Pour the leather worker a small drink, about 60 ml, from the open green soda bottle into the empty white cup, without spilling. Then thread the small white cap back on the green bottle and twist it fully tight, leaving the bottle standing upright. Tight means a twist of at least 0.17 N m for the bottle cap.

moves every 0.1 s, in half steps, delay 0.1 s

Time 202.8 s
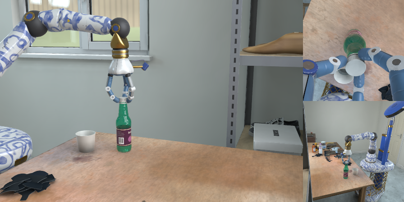C512 R476560543501600500471500404029t500480645i526502645m489517643e396492561

R502502498t500494500i503505500m492502501
R502500498t500485501i508513501m483503502
R502496498t500481502i511516501m479504503
R502482500i508514501m482503502
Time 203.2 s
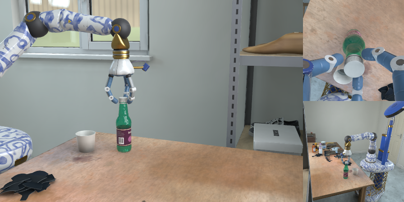C512 R476560542500600500471500404050t500466646i532512646m475520645e396493561

R500464500
R500444500t500497500
R500434498i501502500m497500500
R500440498
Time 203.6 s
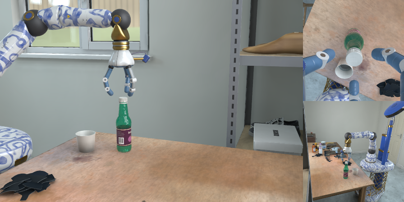C512 R476547542500600500471500404067t500458647i536520646m464521646e396491559

R502456500i500501500
R502476500
R500492500
hold
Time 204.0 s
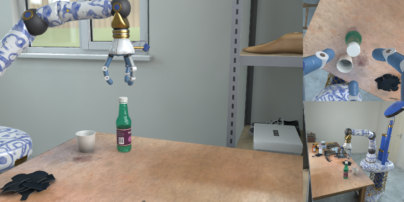C512 R476542542500600500470500404068t500458647i536521646m464521646e396491557

hold
hold
hold
hold
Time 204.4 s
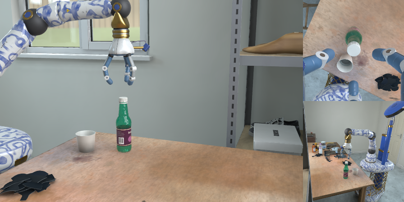C512 R476542542500600500471500404068t500458647i536521646m464521646e396491557

hold
hold
hold
hold
